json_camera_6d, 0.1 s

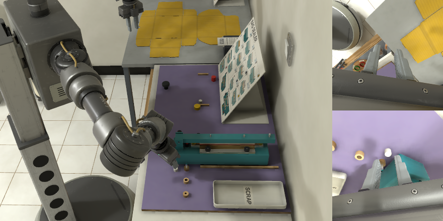R 20 187 1473, 31 55 77, -66 -46 59, 27. L -161 -406 2002, 6 76 65, 82 -41 40, 28. Base. Camera 1973, -6 -76 -65
{"right": {"position": [0.020, 0.187, 1.473], "rotation": [-0.688, 0.691, -0.222, -0.657, -0.464, 0.594], "gripper": 0.027}, "left": {"position": [-0.161, -0.406, 2.002], "rotation": [-0.569, -0.513, 0.643, 0.820, -0.408, 0.401], "gripper": 0.028}, "base": [0.000, 0.000, 0.000]}

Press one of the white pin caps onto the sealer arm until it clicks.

{"right": {"position": [0.021, 0.187, 1.474], "rotation": [-0.690, 0.690, -0.218, -0.656, -0.468, 0.592], "gripper": 0.027}, "left": {"position": [-0.161, -0.406, 2.002], "rotation": [-0.569, -0.513, 0.643, 0.820, -0.408, 0.401], "gripper": 0.028}, "base": [0.000, 0.000, 0.000]}
